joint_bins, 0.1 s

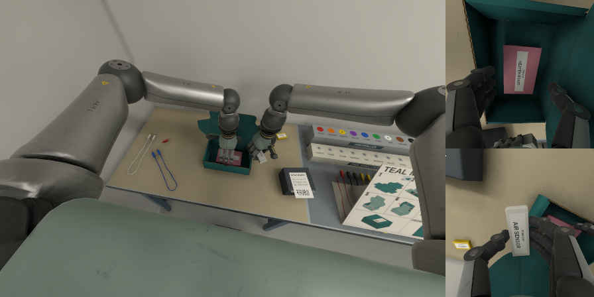R joints 92 22 -106 98 -73 -3 45, 521 -81 120, 6 1 -100, -50 87 -2, 29, tips 0 -25 145, 23 22 147, 0 22 147, -23 22 147. L joints 89 19 -108 95 -70 -7 -14, 521 63 88, 8 -1 -100, 100 1 8, 93, tips 0 60 145, 23 -51 147, 0 -51 147, -23 -51 147. Torso joints 810. Base. Head 11 56. Camera 126 13 704, 55 11 -83, 19 -98 0

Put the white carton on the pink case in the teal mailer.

133 119 124 125 131 132 143 29 128 128 128 128 128 128 128 128 128 128 128 128 136 137 129 138 126 133 137 193 128 127 128 128 128 128 128 128 128 128 128 128 125 128 128 128 128 128
